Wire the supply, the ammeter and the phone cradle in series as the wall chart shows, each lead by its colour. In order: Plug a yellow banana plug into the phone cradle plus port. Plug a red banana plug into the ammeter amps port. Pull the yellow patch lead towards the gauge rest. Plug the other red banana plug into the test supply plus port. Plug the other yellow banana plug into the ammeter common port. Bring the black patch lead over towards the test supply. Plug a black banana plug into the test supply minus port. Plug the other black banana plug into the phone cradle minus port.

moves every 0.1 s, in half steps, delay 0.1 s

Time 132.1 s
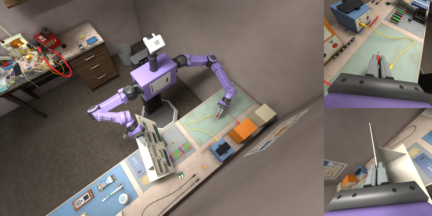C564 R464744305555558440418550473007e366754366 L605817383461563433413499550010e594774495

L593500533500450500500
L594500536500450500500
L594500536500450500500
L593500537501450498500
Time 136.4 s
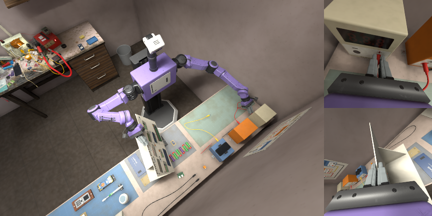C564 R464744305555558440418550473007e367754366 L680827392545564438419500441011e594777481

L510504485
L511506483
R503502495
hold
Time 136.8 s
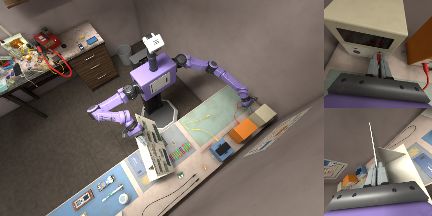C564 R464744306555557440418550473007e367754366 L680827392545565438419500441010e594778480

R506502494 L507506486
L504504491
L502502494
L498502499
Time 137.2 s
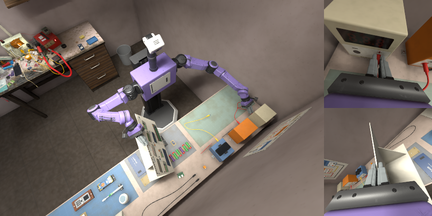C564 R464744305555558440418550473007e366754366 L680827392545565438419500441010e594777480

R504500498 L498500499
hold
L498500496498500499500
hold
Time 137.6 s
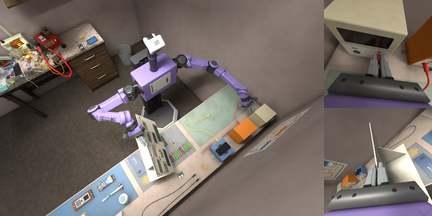C564 R464744305555558440418550473007e366754366 L680827392546564438419500441010e595777482

L498500499
hold
L498500499
hold
L498500499500500500524
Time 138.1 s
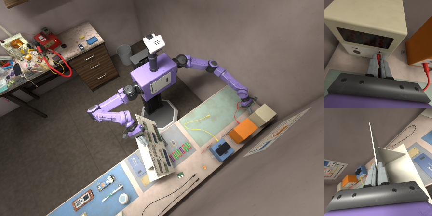C564 R464744305555558440418550473007e366754366 L680827392546563438420500441010e594777482

hold
hold
hold
L498488503
L493468510
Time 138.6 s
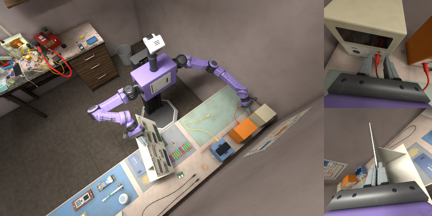C564 R464744305555558440418550473007e366754366 L680827392546563438420500440034e594777482

L488440518
L480414530e502468562
L462400535500498500500
L440398537500492500500
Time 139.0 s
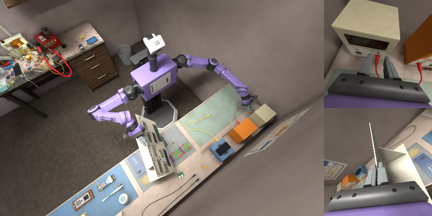C564 R464744305555558440418550473007e367754366 L679820394546563438420500440034e595774488

L413418526500484500500
L387448511499476502500
L368480497501470503500
L359498488501466503500
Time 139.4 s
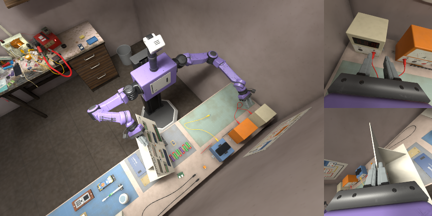C564 R464744305555558440418550473007e366754366 L667806399551563441424501435034e594767501

L357506484500464500500
L357506484500462500500
L355506483500462500500e506520473
L354506485499462502500e509526453
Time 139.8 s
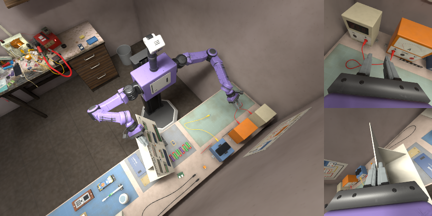C564 R464744305555558440418550473007e366754366 L645806397560564452438501422034e593766505

L352508484499462502500e511530436
L354508485500462500500e512530420
L354508485500462500500e510530401
L357512484500462500500
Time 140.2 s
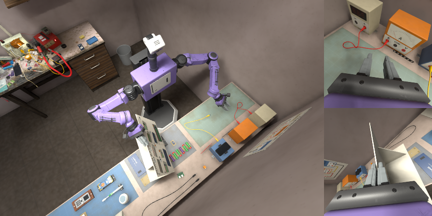C564 R464744305555558440418550473007e366754366 L625807394568564463453500412034e595770497

L363520486501460503500
L375532487502460501500
L392544489502460501500
L411554489500460500500
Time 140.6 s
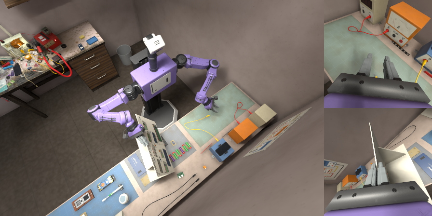C564 R464744305555558440418550473007e366754366 L603809392574564478472500404034e595773479

L427558490500462500500
L436560491500464500500
L445556492502468501500e473494415
L455550496500472500500e474488427
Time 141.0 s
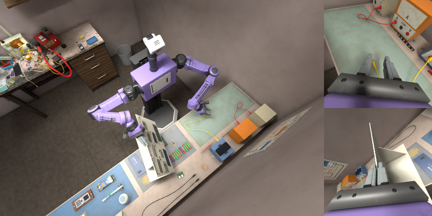C564 R464744305555558440418550473007e366754366 L587819390577564497496500400034e592773460

L468538498500480500500e479486445
L481522500500488500500
hold
hold
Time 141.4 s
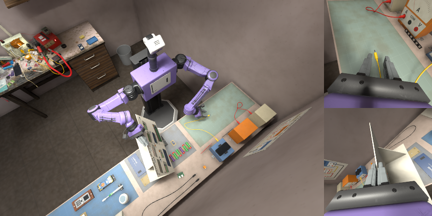C564 R464744305555558440418550473007e366754366 L581825389577564506508500400034e589771450

hold
hold
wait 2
L517514504
L533530505
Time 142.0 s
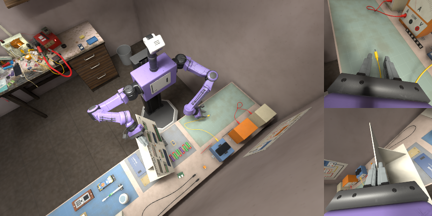C564 R464744305555558440418550473007e366754366 L581826389577564508510500400034e588771450

L545546508
L545552508
L536548507
L526540505499502502500
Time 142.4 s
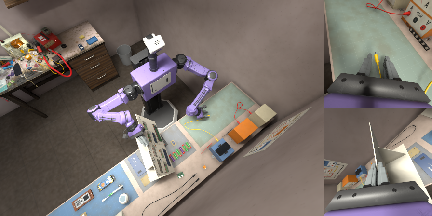C564 R464744305555558440418550473007e366754366 L587833390576564508510500400034e589776454

L515526503
hold
hold
hold
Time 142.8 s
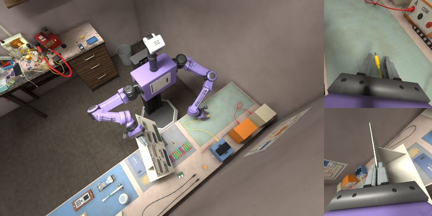C564 R464744305555558440418550473007e366754366 L590837390576565507509500400034e589780457

hold
L500500500500500500466
hold
hold
hold
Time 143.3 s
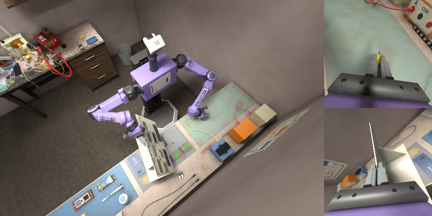C564 R464744305555558440418550473007e366754366 L590837390576565507509500400010e589780457

hold
hold
L500478500
L500456500
L506432499500504500500
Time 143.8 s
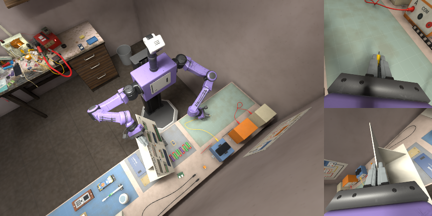C564 R464744305555558440418550473007e366754366 L590837390576565507509500400010e589780457

L514422497500510500500
L532432492501522498500
L547448488501534498500
L559466484499542497500e518508574
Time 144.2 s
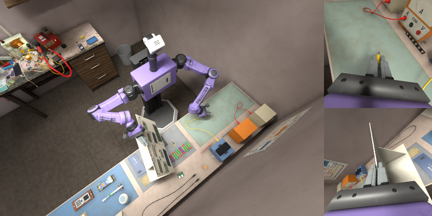C564 R464744305555558440418550473007e366754366 L591827390576565504506500400010e592773459

L562474483498546499500e516516585
L563480481498548499500
L563482481500548500500
L561488480500548500500
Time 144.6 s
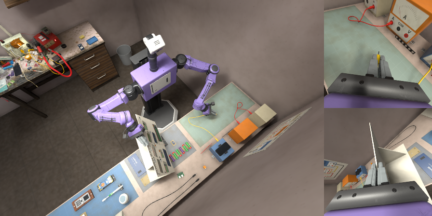C564 R464744305555558440418550473007e366754366 L601821387575564485480500402009e594775471

L561490480500548500500
L560494482499548502500
L558494481499548502500
L557494483499548502500
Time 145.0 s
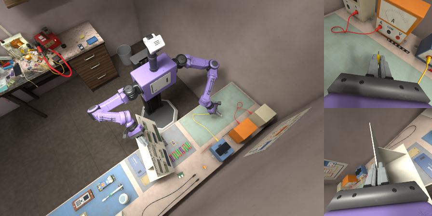C564 R464744305555558440418550473007e366754366 L611819384569564466455501410009e595774483

L557494483498548499500
L557496483498548499500
L559498479498548499500
L559512469499540502500
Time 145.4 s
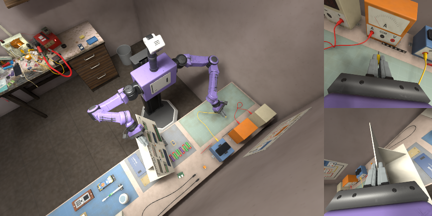C564 R464744305555558440418550473007e366754366 L620818381558564450434501425009e595772492

L561524459499530502500
L553538449499518502500
L546544449500510500500e498530448
L535542454
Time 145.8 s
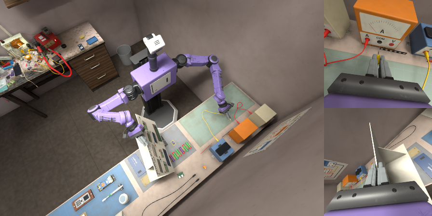C564 R464744305555558440418550473007e366754366 L630821375546564439421500439010e595772491

L527536463
L518526476
L509514487
hold
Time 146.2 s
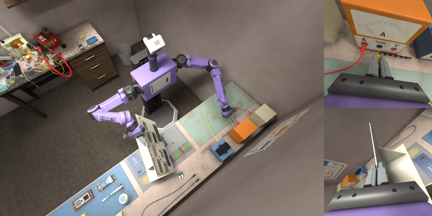C564 R464744305555558440418550473007e366754366 L635827369545564438419500441010e595776484

hold
hold
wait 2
L506498492
L509496482
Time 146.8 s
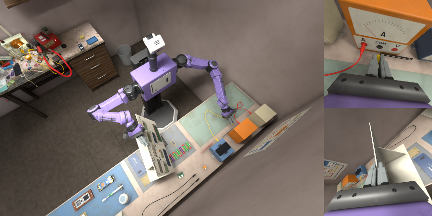C564 R464744305555558440418550473007e366754366 L635828368545564439420500441009e595777483

L512496479
L513498480
L511500483
L512500486
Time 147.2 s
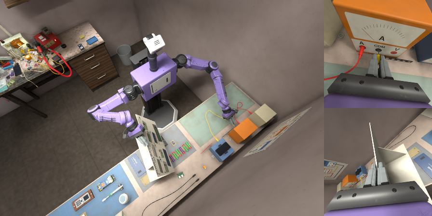C564 R464744305555558440418550473007e366754366 L637827365545565439419500441009e594777480

hold
L504500493
hold
hold
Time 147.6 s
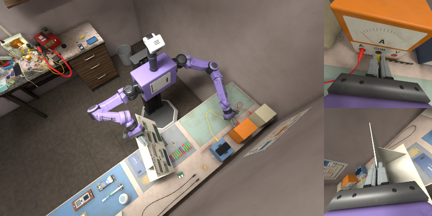C564 R464744305555558440418550473007e366754366 L638827364545565439420500441010e594777478

hold
hold
L507500490
L511500483
L514500478
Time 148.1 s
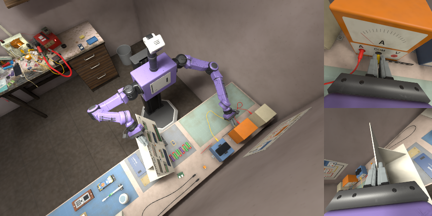C564 R464744305555558440418550473007e366754366 L638827363545565439420500441010e594777477

L514500478
L514502478
hold
L510504485
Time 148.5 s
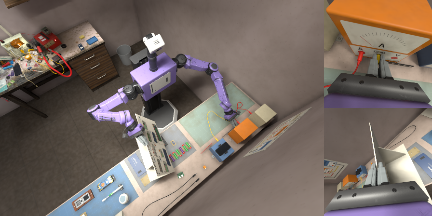C564 R464744306555558440418550473007e366754366 L639827362545566440420500440009e594777475

L510506485
L511506483
L511508483
L507506486
R504502493 L504504491
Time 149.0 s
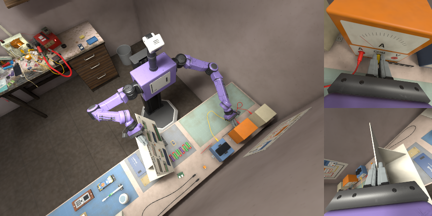C564 R464744306555557440418550473007e366754366 L639827362545566440420500440009e594777475

L502502497
L498502499
R502500497 L497502501
hold
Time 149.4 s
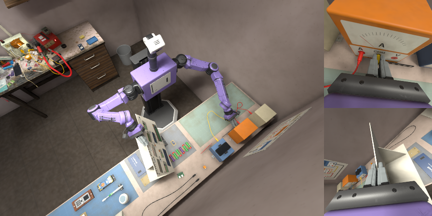C564 R464744305555558440418550473007e366754366 L639827362545565439420500440009e594777476

hold
hold
L497500498500500500521
hold
L498500499
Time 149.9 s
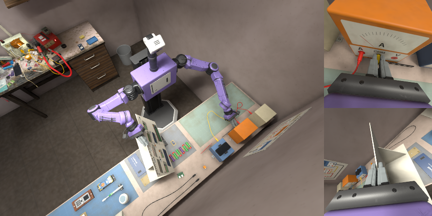C564 R464744305555558440418550473007e366754366 L639827362546564439420500440021e594777476

hold
L501498503
L497482508
L492462512
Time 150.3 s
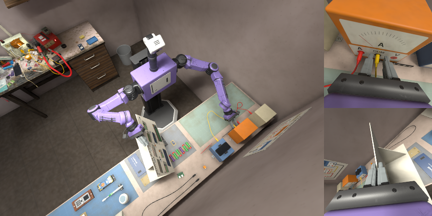C564 R464744305555558440418550473007e366754366 L639827362546564439420500440030e594777476

L487436520
L480418527
L473402537e510462547
L469390544e507462555
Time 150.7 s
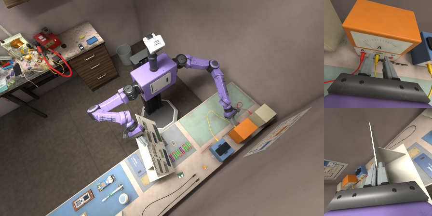C564 R464744305555558440418550473007e366754366 L637820364546564439420500440030e595774480

L464384551
L462384554
L462388554
L461398551
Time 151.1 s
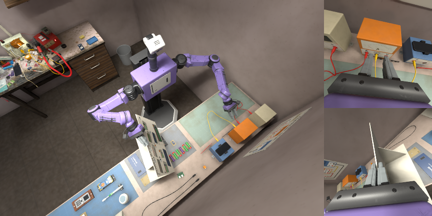C564 R464744305555558440418550473007e366754366 L631800373546564439420500440030e596767489

L467416543
L476436532
L485462519
hold
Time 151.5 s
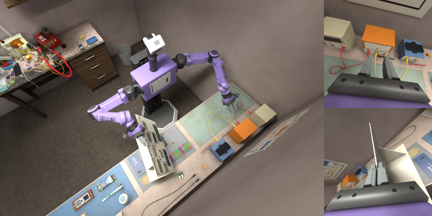C564 R464744305555558440418550473007e366754366 L626786379546564439420501440030e596762496

hold
hold
hold
B499500497
B496500490
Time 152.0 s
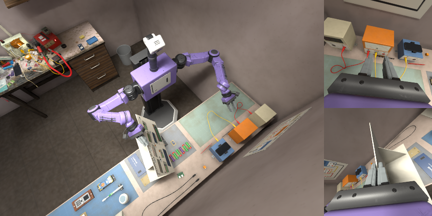C564 R464744305555558440418550473007e366754366 L626785380546564439420500440030e596761497

B491500477
R496498502 B485500464
L494496501 B480501452
R492496504 L494496501500502500500 B476501442
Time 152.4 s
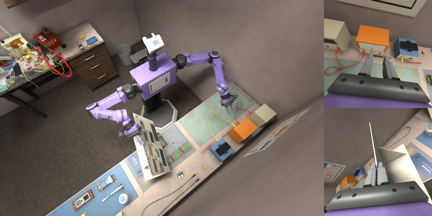C564 R455744307552558437416550477007e360754374 L620786374542565437417500445030e596761492

B472502433
B469502427
R498496503 L500498500 B467502421
B466503418
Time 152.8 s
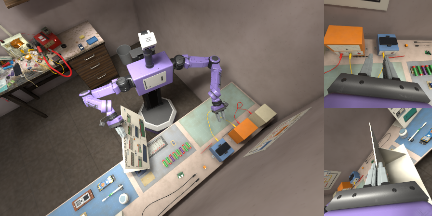C564 R426744318542558430414550490007e341754403 L600785359532565431409500459030e594761477

R498498503 B464503415
L497500501 B464503415
B465503419
B467503422
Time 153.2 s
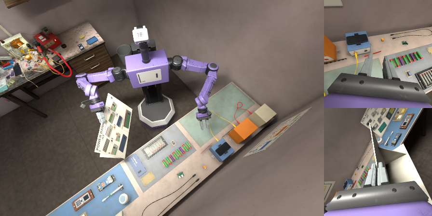C564 R387744343524558422414550510007e324754446 L566785342515565425402500481030e587761459

B469502428
L503500499 B473502436
L504500501 B477502444
R504498498 B481501453
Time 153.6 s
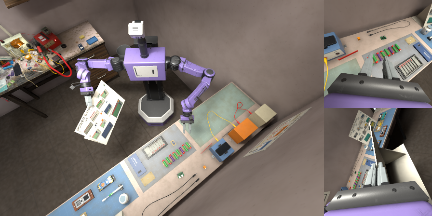C564 R355744378506558419419550530007e318754486 L528785335497565424400500504030e578761444

B485501466
L506502499 B490501478
R505498496 B496501489
L506502499 B503500495
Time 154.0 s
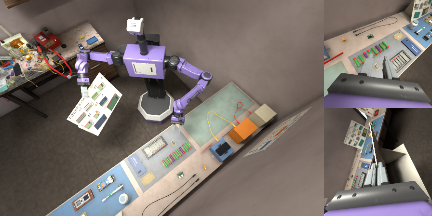C564 R344744395497558418423550538007e318754507 L511785334489565424401500515030e573761438

B513500495
B524500491
L499502497500498500500 B535500486
L499504494 B544500481
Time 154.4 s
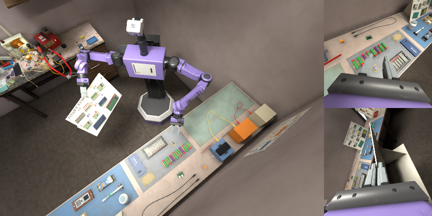C564 R343744392496558418423550539007e317754504 L510785330488564424401500516030e572761433

B552499478
L498502496 B559499476
B565498475
B570498475
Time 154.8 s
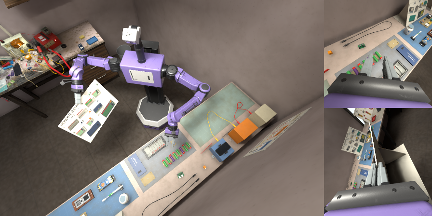C564 R334744378492558419425550543007e314754491 L497785307485564425402500520030e564761407

B573498474
B575498475
B575498474
B573498474
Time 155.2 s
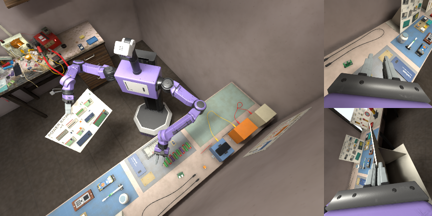C564 R320744358486558420428550549007e309754473 L478785276479565426404500527030e552761371

B569498476
B564498478
B558499481
L502498504 B550499484
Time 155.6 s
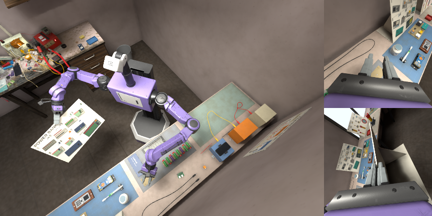C564 R305744340480558421432550554007e302754456 L457785247474565428406500534030e537761337

B541499487
B532499489
B522500493
B511500497
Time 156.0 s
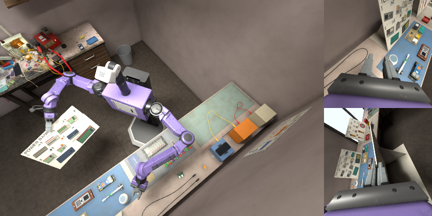C564 R295744329477558422434550556007e297754445 L443786229471565429407500538030e527761316

L504496505
hold
hold
hold
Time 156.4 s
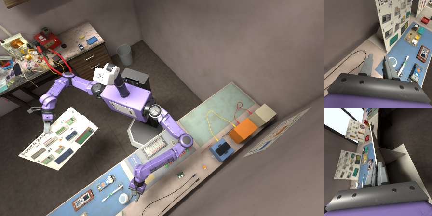C564 R294744328477558422435550557007e296754443 L441785227471565429408500538030e526761313

hold
L507516483503494499500
L513532466507488497500
L524558439512480496500
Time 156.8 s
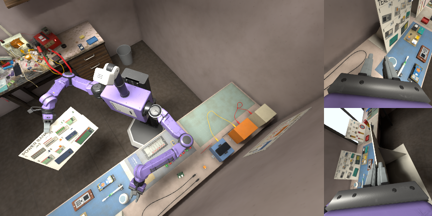C564 R294744327477558422435550557007e296754443 L441785227471565429407500538030e526761313

L529576421515476496500
L531590410515474496500
L530596414515474496500
L523598429511480498500
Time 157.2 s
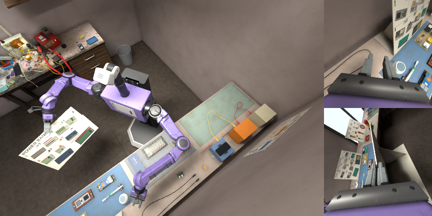C564 R294744328477558422435550557007e296754443 L444794218479570431404500529030e520763308

L515600445507486497500
L506598458504492498500
L501594469e466540490
L498582477
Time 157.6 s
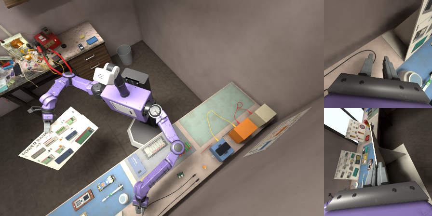C564 R294744328477558422435550557007e296754443 L448812206488574434402500518030e512767304

L498568484
L499542490
L501522496
hold
